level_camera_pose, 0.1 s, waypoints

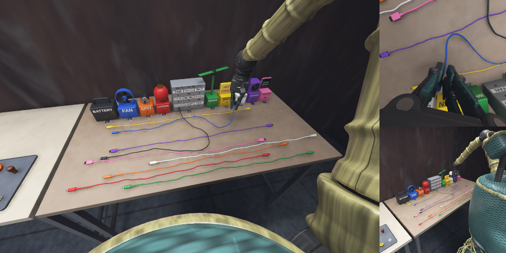R 239 474 652, 2 100 4, -92 0 38, 11. Base. Head -13 44. Camera 590, 0 70 71, 100 0 0
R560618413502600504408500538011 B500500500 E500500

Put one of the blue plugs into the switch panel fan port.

R549621410501600503401500516000 E500499
